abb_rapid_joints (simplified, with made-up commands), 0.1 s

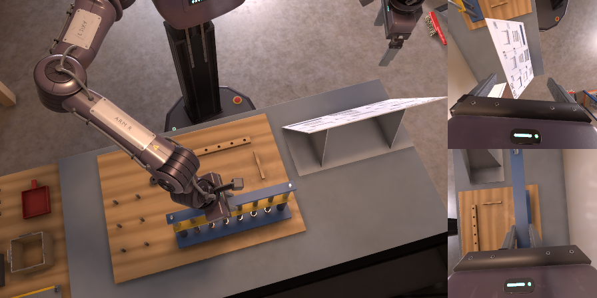R joints 99 41 -114 77 -53 26 -126, 600 -185 259, 8 41 -91, 98 -20 0, 26. L joints 156 40 -146 103 -77 43 -167, 465 299 475, 0 0 -100, -86 50 0, 110. Torso joints 865. Base. Camera 831 -284 1216, -36 15 -92, 45 89 -3
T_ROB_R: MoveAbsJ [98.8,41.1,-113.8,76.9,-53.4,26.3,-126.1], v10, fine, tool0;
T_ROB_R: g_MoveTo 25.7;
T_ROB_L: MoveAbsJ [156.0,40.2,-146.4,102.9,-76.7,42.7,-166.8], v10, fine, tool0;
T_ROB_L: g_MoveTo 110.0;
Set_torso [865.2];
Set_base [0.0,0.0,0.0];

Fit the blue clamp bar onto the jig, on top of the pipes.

T_ROB_R: MoveAbsJ [98.3,41.2,-113.9,76.9,-53.0,26.1,-126.1], v30, fine, tool0;
T_ROB_R: g_MoveTo 0.4;
T_ROB_L: MoveAbsJ [156.1,40.2,-146.4,103.0,-76.7,42.7,-166.8], v10, fine, tool0;
Set_base [-0.1,0.0,0.0];
